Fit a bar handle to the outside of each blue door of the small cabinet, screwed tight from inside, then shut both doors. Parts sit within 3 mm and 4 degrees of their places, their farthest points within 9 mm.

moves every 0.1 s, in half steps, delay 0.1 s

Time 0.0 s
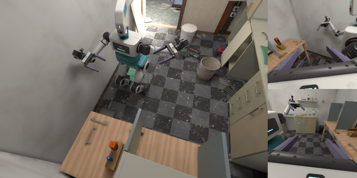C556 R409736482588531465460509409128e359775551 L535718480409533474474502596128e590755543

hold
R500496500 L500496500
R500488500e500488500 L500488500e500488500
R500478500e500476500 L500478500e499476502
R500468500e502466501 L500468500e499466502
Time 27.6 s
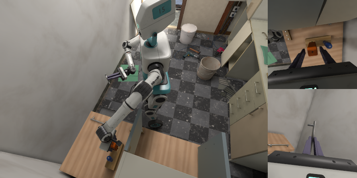C556 R422744450414482452455482588011e467737553 L447747305500600500468500405066e499648349

L500580500
L500570500
L500552500
L500534500
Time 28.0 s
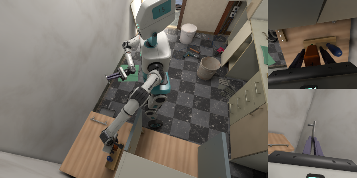C556 R422744449414482452455482588011e467737553 L447766305500600500468500405066e495658345

L500520500
L500512500
hold
hold
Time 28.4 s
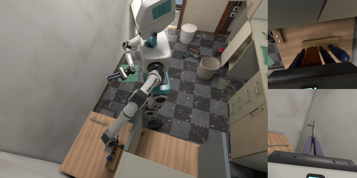C556 R422744449414482452455482588011e467737553 L447771305500600500468500405066e494660344

L500500500
hold
L500500500500502500460
L500500500500502500460
L500500500500500500460
hold
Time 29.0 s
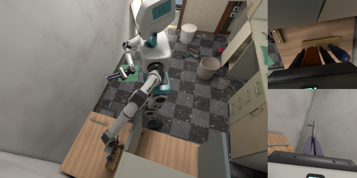C556 R422744449414482452455482588011e467737553 L447771305500600500467500406066e494660344

L500500500500500500460
L500500500500500500490
L500500500500500500490
L500500500500500500490
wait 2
L500496500
L500482500
L500462500
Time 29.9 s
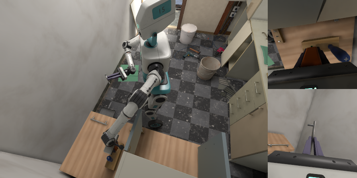C556 R422744449414482452455482588011e467737553 L447771305500600500467500405042e494660344

L499442502
L500434503
L502432501
L500438500
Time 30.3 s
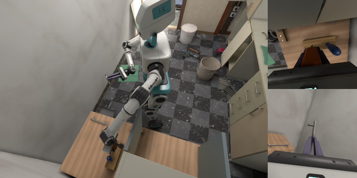C556 R422744449414482452455482588011e467737553 L447758305500600500467500405042e498652347

L500452500
L500468500
L500480500
L500488500
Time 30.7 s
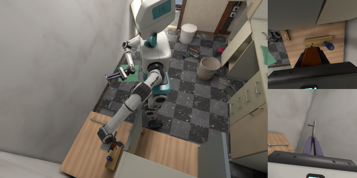C556 R422744449414482452455482588011e467737553 L447750305500600500467500405042e499649348

L500492500
hold
hold
hold
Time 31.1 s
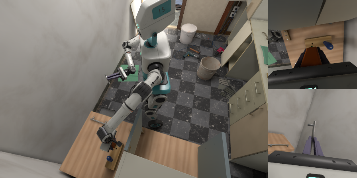C556 R422744449414482452455482588011e467737553 L447748305500600500467500405042e499648349

L503496512502508497500
L508492529502520494500
L516490542503534492500
L524490554506546492500
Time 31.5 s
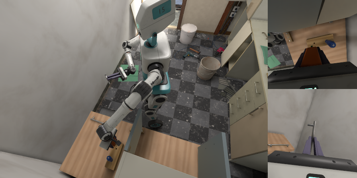C556 R422744449414482453455482588011e467737553 L449747310504600501454503411042e500646350

L530502563507556498500
L535514570506562502500
L537526579505560504500
L540530586503556502500
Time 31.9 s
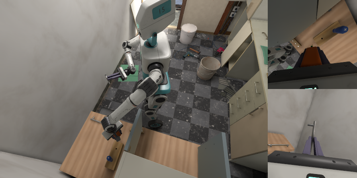C556 R422744449414482452455482588011e467737553 L455749323505600503423506436042e506642350

L549528583501550498500e542488497
L557522577498544496500e549496492
L555516560498536496500e542498494
L550508543498526493500e532500497
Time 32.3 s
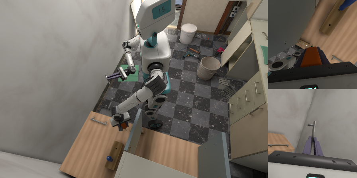C556 R422744449414482452455482588011e467737553 L467756342507600500404506471042e518638351

L536502528499518494500e524502495
L525502517500510497500e516502495
L514500508498506499500e510502497
R500500500 L508500506e502500501
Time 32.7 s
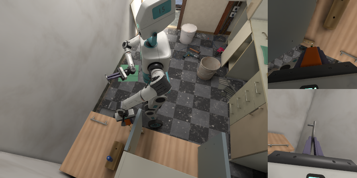C556 R422744449414482452455482588011e467737553 L473757347509600498402509481042e522639350

hold
hold
hold
L500500500500502500500
L500502500
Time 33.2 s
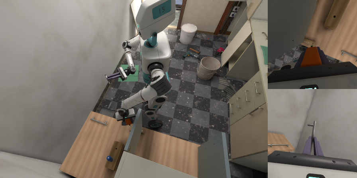C556 R422744449414482452455482588011e467737553 L474757347509600497402509481042e522638350

L500506500
L500508500
L499510502
L499512502
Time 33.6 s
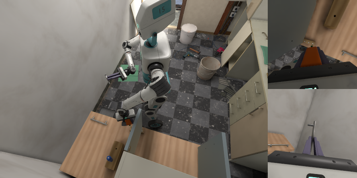C556 R422744449414482452455482588011e467737553 L474759347510600497402509482042e521639349

L498512499
L498510499
L500508500
L500506500
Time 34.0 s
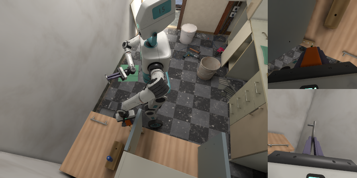C556 R422744449414482452455482588011e467737553 L473762347510600497402509482042e519641348

L500508500
L500512500
L499512502
L496510502
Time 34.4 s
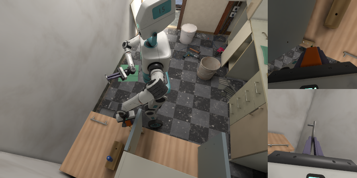C556 R422744449414482452455482588011e467737553 L473764347509600497402509482042e517642348

L499508502
hold
hold
L502502501
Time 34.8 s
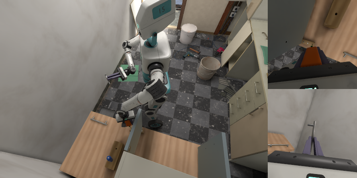C556 R422744450414482452455482588011e467737553 L473765347510599497402509482042e517642348

L502492501
L500478500
L500466500
L500462500
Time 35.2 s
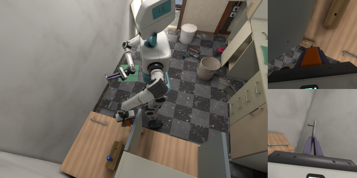C556 R422744449414482452455482588011e467737553 L473762347509600497402509482042e518641348

L499466502
L497474500
L499484502
hold
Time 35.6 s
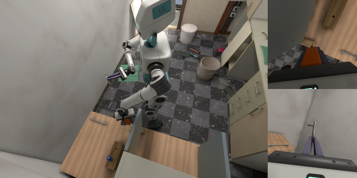C556 R422744449414482452455482588011e467737553 L473756347509600497402509482042e522638350

L500498500
hold
L499496502
R502508504503498500500 L494484511497504500500e508504499
R504516505507498500500 L486466525496508502500e519506495
R504520505509498502500 L477446543495512504500e525506494
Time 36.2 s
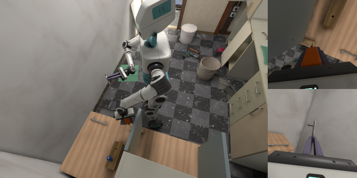C556 R422745450414483452455481587011e467737554 L472754348509599496402509483042e523638350

R500522503509498502500 L469430554494516505500e520498500
R499518502508498503500 L464418560495520506500e517500501
R500510500506498502500 L461410564497522510500e514496505
R500502497 L463410568501524511500e513498503
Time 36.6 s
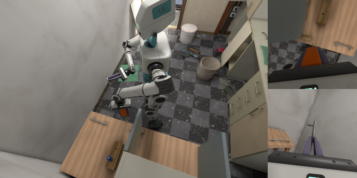C556 R422749450415484450454475585011e467737555 L465740359505599491400504495042e527638350

R500498497502500501500 L465410569505524514500e513508493
L471414574509526517500e520512490
L479418580514528521500e528512494
R500500500 L492422590519530525500e537524485
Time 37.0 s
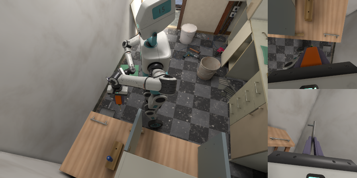C556 R422750450415485449454473584011e467737555 L457718376490599495402491516042e533639349

L498426597526534528500e539540472
L505440595531540529500e532564459
L506452588535544530500
L500462576536546528500
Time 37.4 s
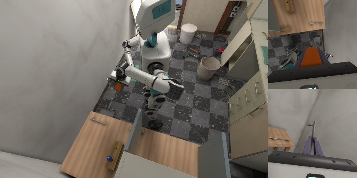C556 R422750450415485449454473584011e467737554 L457705395473595515412469535042e539647344

R500498500 L495470559535546524500
L493480542530544520500
L491484528525538517500e464590472
L492488517517528511500e473554486
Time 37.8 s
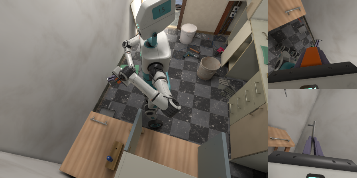C556 R422750450415485449454473584011e467737555 L457698408467581549436443551042e535671333

L495492509511518506500e491520495
L498496506505510504500e503500500
L499496502503504502500e506492502
L500498500502502501500e506492502
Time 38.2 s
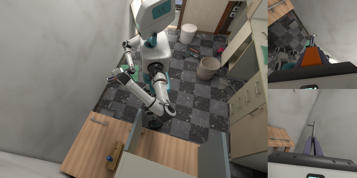C556 R422750450415485449454473584011e467737554 L455696411471573561448434554042e531678331

hold
hold
hold
B500500503
B498500513
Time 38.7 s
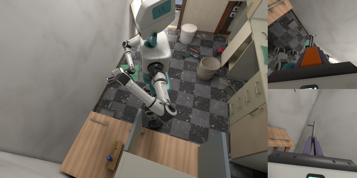C556 R422750450415485449454473584011e467737554 L455696411471573562449433554042e533678331

B496500526
R501498498 B495500539
L502498497 B494500550
B492499560
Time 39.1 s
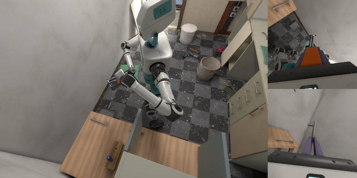C556 R425750441419485443448473581011e462737549 L461696405466573560445433550042e544678331

R501498498 L504498498 B491499567
R503498500 B490499571
B490500573
B490500572
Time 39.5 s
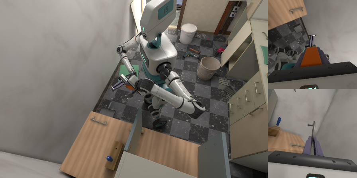C556 R437750420432485428433473569011e452737533 L479696391455572552436433538042e575678336

B491499568
B492499562
B493500553
L500500500 B494500543
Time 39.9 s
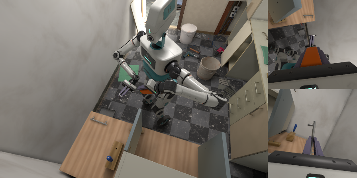C556 R454750400449485415420473553011e444737514 L501696381445572541430433524042e606678348

B496500531
B498500518
R498500503 B500500508
L499500502 B501500510
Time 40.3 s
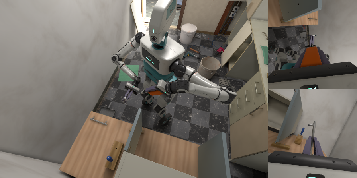C556 R463750392458485410415473544011e442737504 L512696378441573535428433516042e621678355

B501500521
R501498498 L503498500 B502500535
B503500547
B504500557
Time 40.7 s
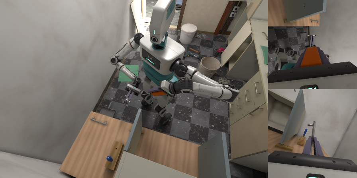C556 R469750385466485407411473537011e438737493 L519696375438573531426433510042e631678362

R501500498 B504500565
L503498500 B504500570
B505500573
B505501573
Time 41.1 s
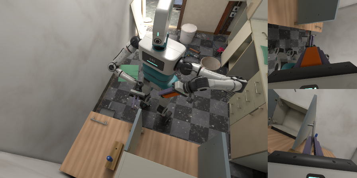C556 R487750369485485402406473519011e435737468 L538696370433572518426433495042e651678381

B505501571
B504500567
B504500561
B503500552
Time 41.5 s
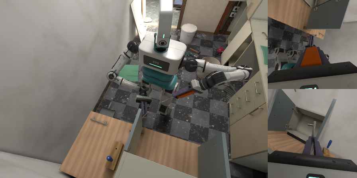C556 R509750357506485401404473498011e437737443 L558696368431572503429433479042e666678403

B503500541
R499498502 B502500528
L499500502 B501500515
R496500502
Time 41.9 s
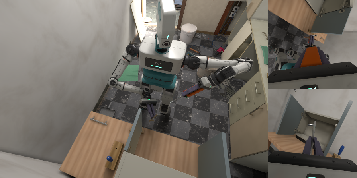C556 R521750353517485403405473487011e440737432 L569696369431573495431433472042e671678414

R497500500
L500498500
R500498500
hold
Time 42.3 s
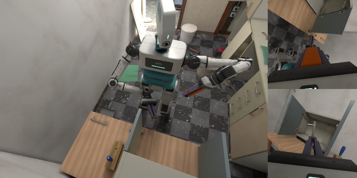C556 R521750353518485403405473487011e439737432 L569696369431573495431433471042e671678413

hold
R494486498498504496500
R485472493496510489500
R476456489493518482500
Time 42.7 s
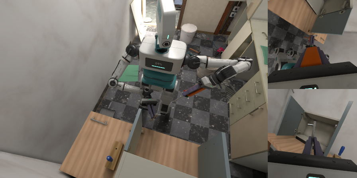C556 R520748352515484403404475489011e439737432 L569696369431573495431433471042e671678413

R467442484490524477500
R461430482488530473500
R456428479486530472500e535510481
R459452458492520481500
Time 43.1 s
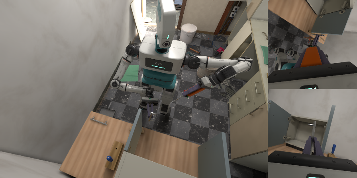C556 R511733348489475404401496512011e446740430 L569696369431573495431433471042e671678413

R461478440496510492500
R458492450
R457496474498500499500
R456500499
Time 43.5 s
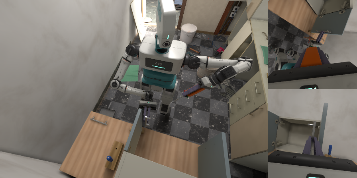C556 R503730338484474405401500517011e445738428 L569696369431573495431433471042e671678413

R458500516 L500498500
R466500527 L493502492506498505500
R481500538e475494519 L483508482513494513500
R499500550 L473516469520490520500
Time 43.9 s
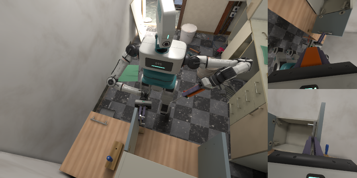C556 R495730344484474405401500516011e436736434 L567697367428570497435432467042e671679412

R507498556 L463520459528488526500
R481500548 L449522451538486532500e480594437
R446498534 L439524445546484535500
R429500521 L433524446547484534500
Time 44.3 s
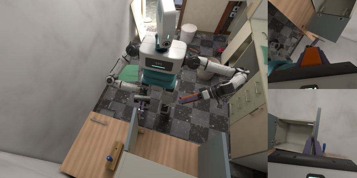C556 R492730353484474405401500517011e434736438 L558702359415553505453431445042e668691403

R429500514 L433524449548484532500
R445498506 L430524444554484531500
R463498502 L427524441558486532500
R478498499e487486507 L427524441559486528500
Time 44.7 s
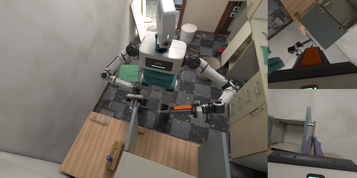C556 R479730356484474405401500517011e423730449 L543708346404526511477450416042e658712392

R487498500e492490501 L432522448557486524500
L444516457551490519500
L456510469543494513500
L470506480530496508500
